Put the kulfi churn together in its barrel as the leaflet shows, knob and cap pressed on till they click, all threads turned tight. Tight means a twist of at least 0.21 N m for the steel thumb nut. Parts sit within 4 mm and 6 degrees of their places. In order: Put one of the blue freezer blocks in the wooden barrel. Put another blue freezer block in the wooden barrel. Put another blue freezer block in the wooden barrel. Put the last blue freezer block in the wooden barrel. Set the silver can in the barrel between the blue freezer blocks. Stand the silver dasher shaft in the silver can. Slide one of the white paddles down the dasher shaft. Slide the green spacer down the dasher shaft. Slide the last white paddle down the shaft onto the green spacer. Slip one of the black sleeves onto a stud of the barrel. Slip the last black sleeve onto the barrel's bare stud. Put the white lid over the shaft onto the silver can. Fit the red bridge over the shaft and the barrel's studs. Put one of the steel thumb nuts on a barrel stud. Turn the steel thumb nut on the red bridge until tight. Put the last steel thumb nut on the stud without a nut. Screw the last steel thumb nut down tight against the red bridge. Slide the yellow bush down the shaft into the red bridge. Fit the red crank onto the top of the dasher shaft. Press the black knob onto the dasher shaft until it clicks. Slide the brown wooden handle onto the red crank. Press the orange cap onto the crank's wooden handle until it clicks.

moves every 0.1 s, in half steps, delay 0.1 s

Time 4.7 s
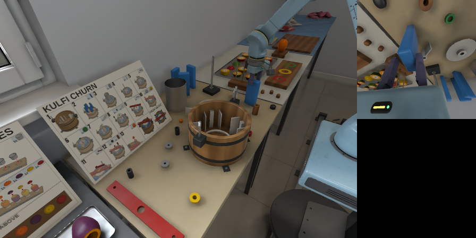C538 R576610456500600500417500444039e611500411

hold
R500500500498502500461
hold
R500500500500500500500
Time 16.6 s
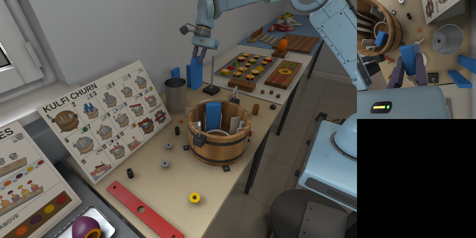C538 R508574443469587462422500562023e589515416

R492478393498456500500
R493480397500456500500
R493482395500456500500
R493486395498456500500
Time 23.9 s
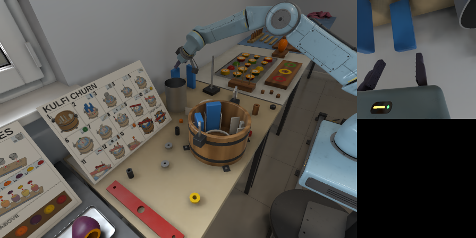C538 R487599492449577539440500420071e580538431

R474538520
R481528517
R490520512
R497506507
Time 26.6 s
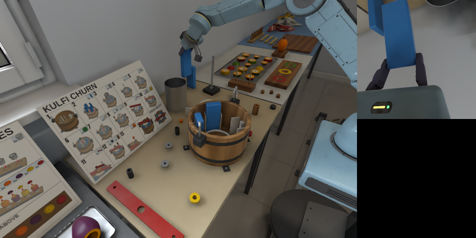C538 R496576478457576548425500434055e585518415

R524458403500516498500
R521470396500516498500
R516482393500516500500
R514490393500518500500
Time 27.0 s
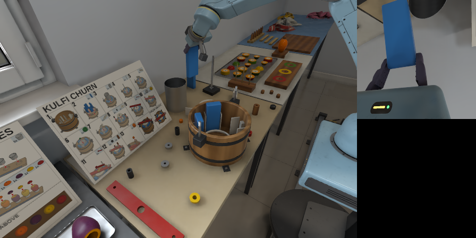C538 R501568457463576553418500443055e590506397

R514496391500518498500
R514498391500516498500
R516498391500516500500
R518502392500518500500
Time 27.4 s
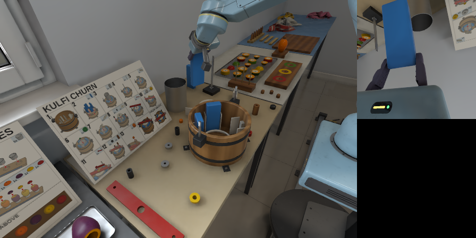C538 R504566433470577557411500454055e593501381

R523502390500518498500
R524502393500516498500
R526502393500516500500
R528504391500518500500
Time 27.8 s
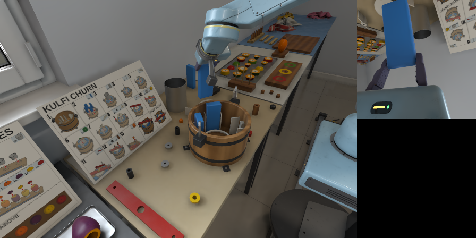C538 R510567410478577560406500466055e596499369

R530506394500516498500
R530508394500516498500
R530510396500516500500
R528514404500516500500
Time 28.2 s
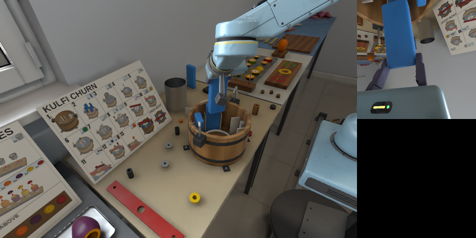C538 R516568387486577563402500478055e599498359

R521534429500514498500
R512554456500512498500
R506554481500508500500
R503538494500506500500
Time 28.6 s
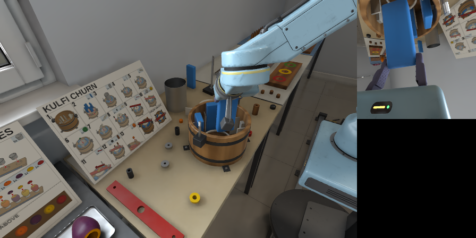C538 R520576374492577564401500487055e598500352

R500520498
R498508500
hold
hold
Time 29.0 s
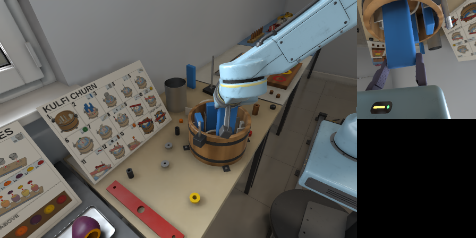C538 R520580374493577564401500489055e595502351

hold
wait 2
R500512498
R500524498
R500530498
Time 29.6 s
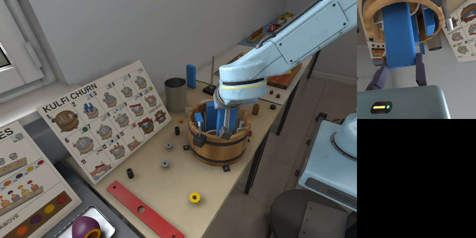C538 R520582374493577564401500489055e595502350

R500532498498498500500
R500546500
R500558500500500500500
R500558498
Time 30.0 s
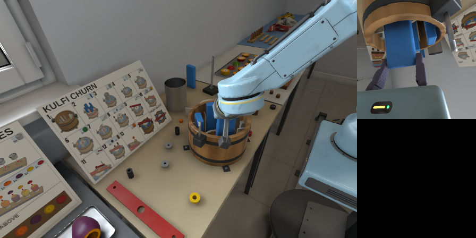C538 R520591374492577563401500489055e592504349

R502550498
R502540500
R500532500
R500524500
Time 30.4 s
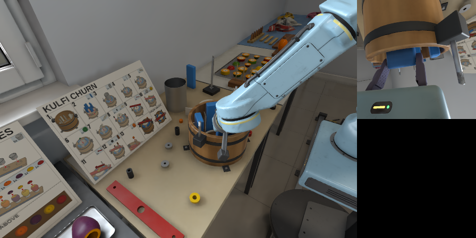C538 R520602374492577564401499489055e587509347

R500518500
R500510500
hold
hold
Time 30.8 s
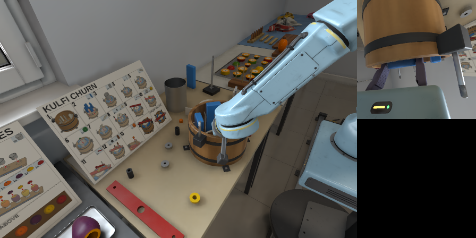C538 R520605374492577564401499489055e584511346

R500502500500500500510
R500502500500500500508
hold
hold
hold
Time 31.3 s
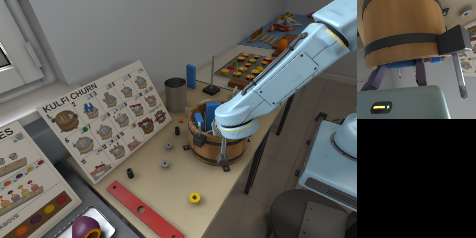C538 R520605374492577564401499489063e584511346

hold
R498484500
R496466499
R496450499
R498442500
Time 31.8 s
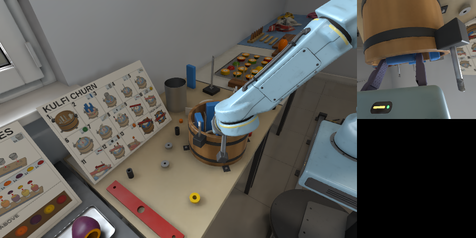C538 R520602374492577563401499489063e586509347

R500432500
R500428500
R500442500
R500464500
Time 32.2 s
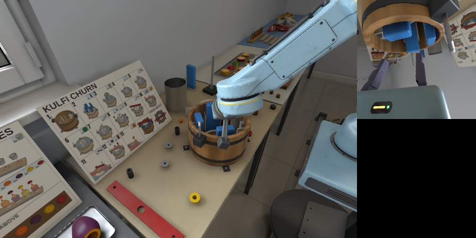C538 R520588374492577563401499489063e592504349

R500482500
hold
hold
hold
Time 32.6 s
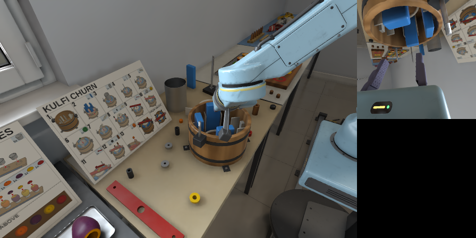C538 R520583373492577563401499489063e594503350

B500504500
B500516500
B500531500
B499543500
B499547500
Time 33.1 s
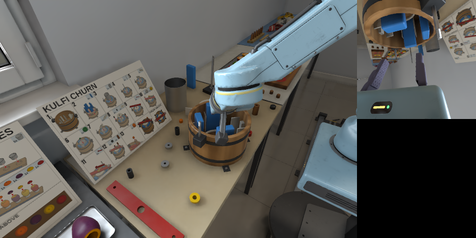C538 R516583369492577563401499489063e590503345

B500542500
B500530500
B500513500
hold
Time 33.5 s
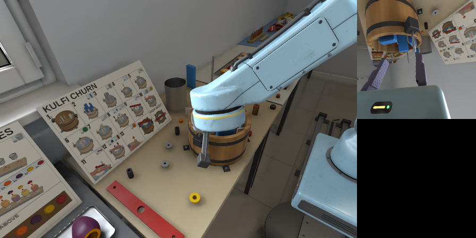C538 R505583354493577564401500489063e579503331

hold
R500500500
hold
hold
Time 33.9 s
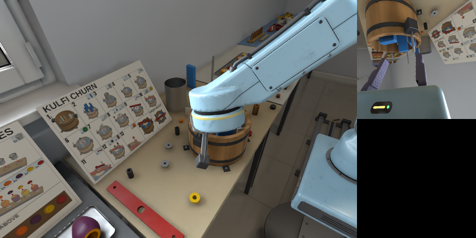C538 R505583354493577564401499489063e579503331

R503500525494512499476
R506498554488526500500
R509498583482540501500
R512498598477548502500
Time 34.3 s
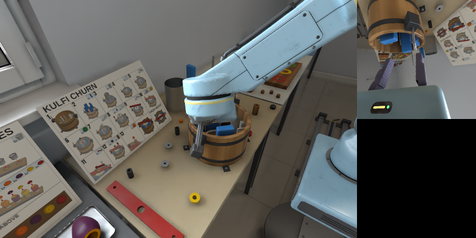C538 R505582362501581559400499502045e578503334

R512500608475552505500
R511502606474552507500
R511504604476552508500
R511508606478552510500
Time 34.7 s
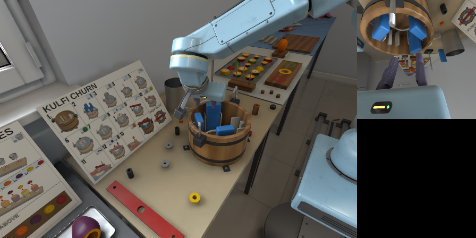C538 R508582385517590539409499540039e573503346

R509508605479552514500
R507508603479550516500
R507512605480550519500
R506514607484552519500
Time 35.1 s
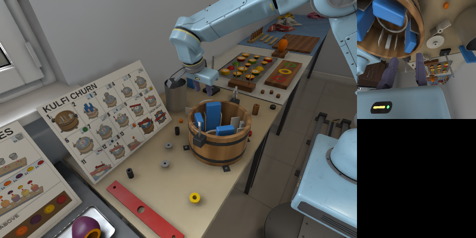C538 R510584408518597517431500573039e569507361

R507514605486552520500
R505516605488550522500
R506518607491552525500
R504518607493552525500
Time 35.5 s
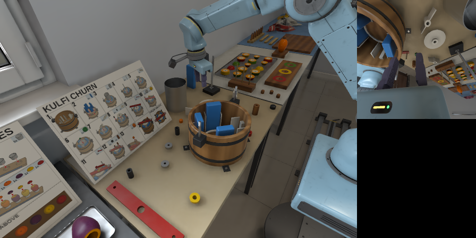C538 R511588431506600502465500594039e567512377

R504516609495552526500
R504516611497552526500
R503516613501552525500
R503514613503552525500
